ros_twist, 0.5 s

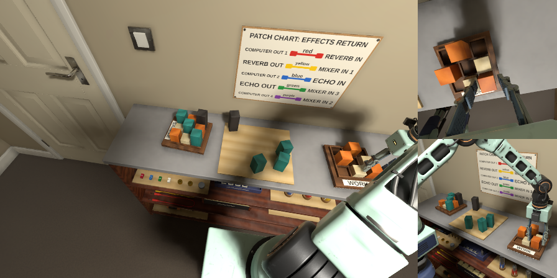R 431 -403 922, 0 0 -100, 6 -100 0, 58. Base. Camera -8 147 1569, 58 10 -81, 16 -99 0

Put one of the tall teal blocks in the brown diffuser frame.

twist: {linear: {x: 0.012, y: 0.071, z: 0.158}, angular: {x: -0.01, y: 0.01, z: 0.03}}
gripper: {position: 0.058}
cmd_vel: {linear: {x: 0.000, y: 0.000}, angular: {z: 0.000}}
